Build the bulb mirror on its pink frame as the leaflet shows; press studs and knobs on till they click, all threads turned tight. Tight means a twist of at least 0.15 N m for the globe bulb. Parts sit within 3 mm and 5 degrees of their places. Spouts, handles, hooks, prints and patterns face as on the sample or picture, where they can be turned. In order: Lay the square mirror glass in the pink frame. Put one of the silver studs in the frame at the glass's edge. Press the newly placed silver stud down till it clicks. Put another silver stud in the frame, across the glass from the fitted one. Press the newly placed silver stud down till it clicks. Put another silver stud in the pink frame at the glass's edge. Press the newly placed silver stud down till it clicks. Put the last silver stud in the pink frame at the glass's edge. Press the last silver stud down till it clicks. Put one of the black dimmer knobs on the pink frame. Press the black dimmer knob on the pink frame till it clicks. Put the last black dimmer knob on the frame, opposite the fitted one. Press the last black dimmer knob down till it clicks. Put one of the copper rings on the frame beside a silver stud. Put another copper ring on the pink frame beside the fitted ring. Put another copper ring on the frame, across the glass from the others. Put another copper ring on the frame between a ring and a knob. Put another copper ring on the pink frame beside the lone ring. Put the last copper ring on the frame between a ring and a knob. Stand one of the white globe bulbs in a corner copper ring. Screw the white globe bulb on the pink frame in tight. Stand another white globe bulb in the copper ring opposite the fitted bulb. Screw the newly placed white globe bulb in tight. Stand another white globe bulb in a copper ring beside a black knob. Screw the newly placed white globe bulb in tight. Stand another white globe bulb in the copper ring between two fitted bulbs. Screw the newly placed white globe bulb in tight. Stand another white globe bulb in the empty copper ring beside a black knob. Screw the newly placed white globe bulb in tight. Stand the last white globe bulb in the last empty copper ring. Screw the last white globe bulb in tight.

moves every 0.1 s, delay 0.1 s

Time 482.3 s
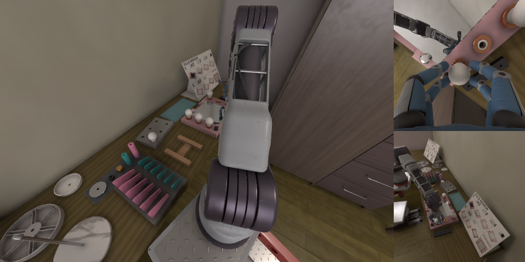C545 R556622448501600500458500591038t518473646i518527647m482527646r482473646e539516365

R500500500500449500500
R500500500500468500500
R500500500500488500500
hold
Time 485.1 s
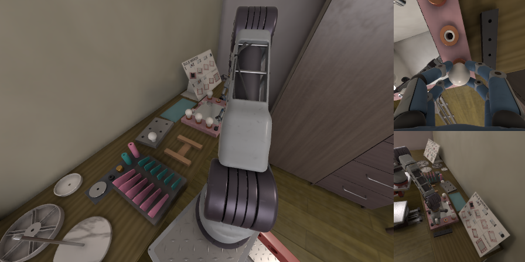C545 R556623448501600500585500552021t519481645i518518645m482519645r482480645e539516366

R500499499500551500500t499511496
R500499500500549500500r500520492
R500499500500537500500
R500499499500525500500i500481492
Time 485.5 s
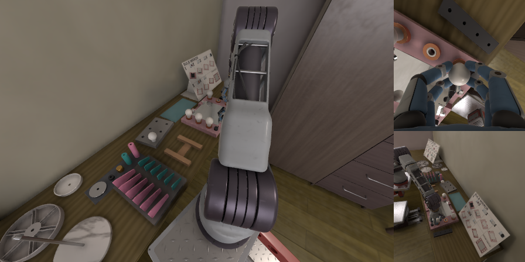C545 R556623448500600500599500487021t518481645i518518646m482519646r482480645e539516366

R500499499500519500500t500507498i500488496m500488496r500512496
R500499500500517500500i500487495m500487495r500514495
R499499500500517500500t500509496i500485494m500485494r500516494
R499499500500518500500t500508497i500487495m500488495r500514495
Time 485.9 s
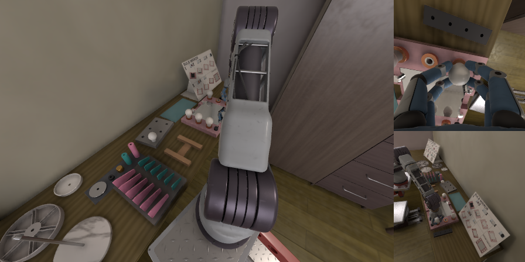C545 R556623448500600500592500460022t519480646i518518646m482520646r482480646e539516366

R499499500500518500500
R500499500500518500500t499510497i500484494m500484494r500517494
R500499500500518500500t499512495i501480492m501481492r501520492
R499499500500517500500t499513495i501479492m501479492r501521492
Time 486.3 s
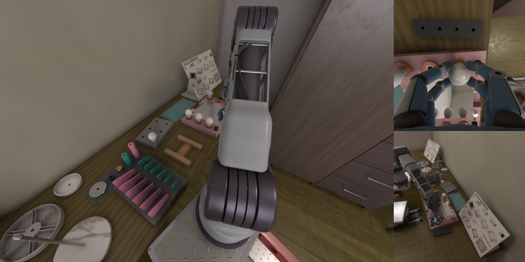C545 R556623448501600500577500437022t518481645i518518646m482520645r482480645e539516365

R499499500500517500500t500513495
R499499500500517500500i501480492m501480492r501520492
R499499500500514500500t500512495i501481492r501519492
R499499500500509500500t500511496i501481493m501481493r501519493
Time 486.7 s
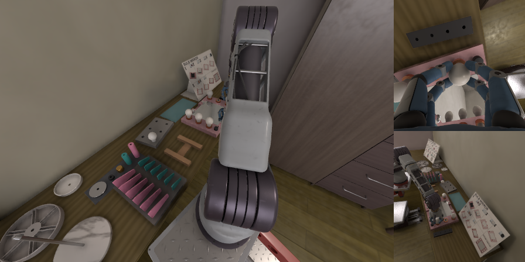C545 R556623448501600500560500420021t519481645i518518646m482520645r482480645e539516366

R499499500500507500500
R499499500500506500500i501482493r501518493
R499499500500506500500i501482493m501482493r501518493
R500500500500499500500i501483493m501482493r501518493
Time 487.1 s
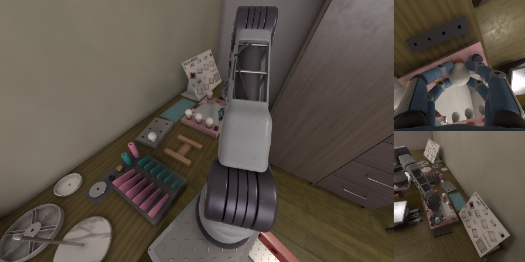C545 R556623448501600500554499416021t519481645i518518646m482520645r482481645e539516366

Ri501483493m501482493r501517493
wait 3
Rt499508497i501487495m501486495r501514495
Rt500503499i500495499m500495499r500505499
Rt500499500i500501500m500501500r500499500
hold
Rt500499500i500501500r500499500
Rt500499500m500501500
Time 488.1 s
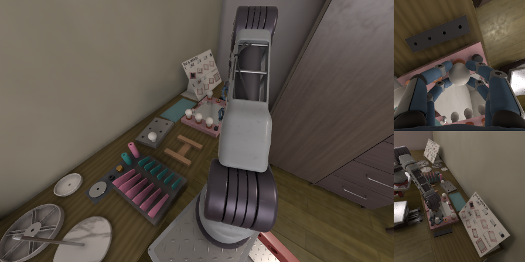C545 R556623448501600500556499417025t519479646i518520646m482522646r482478646e539516366

Rt500497500i500502500m500503500r500497500
Rt500494500i500507500m500506500r500494500
Rt499493500i500508500m500506500r500493500
Rt499496501m500503501r500496501
hold
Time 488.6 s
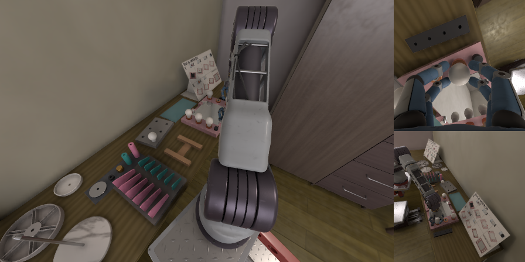C545 R556623448501600500556500417039t518473646i518527646m482527646r482472646e539516366

Ri500500501
hold
Ri500499500
hold
R500498500
R500487500
R497475498500498500500
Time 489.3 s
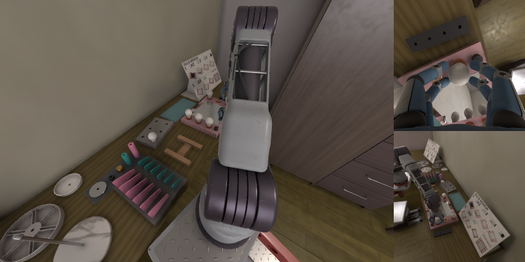C545 R556622448501600500556499417038t518473647i518527646m482527647r482472647e539515365

R483474488500486500500
R468481477500473500500
R459490471500465500500
R457496469500463500500
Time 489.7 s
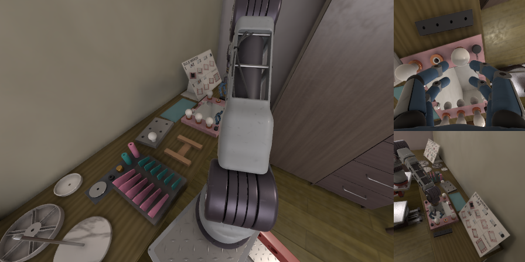C545 R546613441501600500577500436038t518473647i518527646m482527647r482472647e532503357

R456498468499463500500
R456498468499463500500
R456499468499462500500
R456499468500462500500
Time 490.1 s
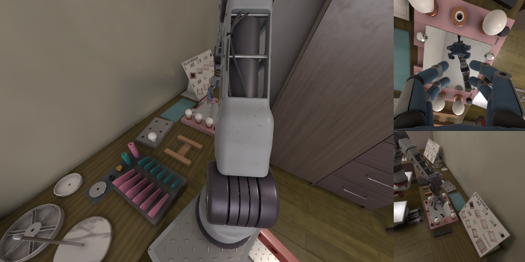C545 R527612428501600500599499487038t518473647i518527646m482527647r482472647e522493349

R456500469500463501500
R456500469499463501500
R456500469499462500500
R456499468500462500500
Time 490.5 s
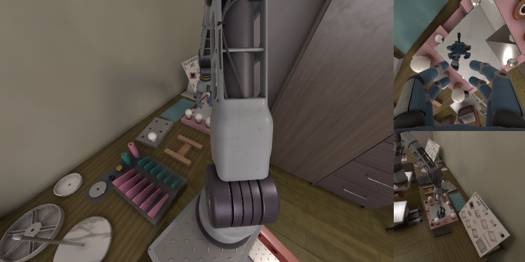C545 R505612412501600500587499550038t518473647i518527646m482527647r482472647e513487340

R456499469500463501500
R457500469499463501500
R457501468499463500500
R456500468500462500500
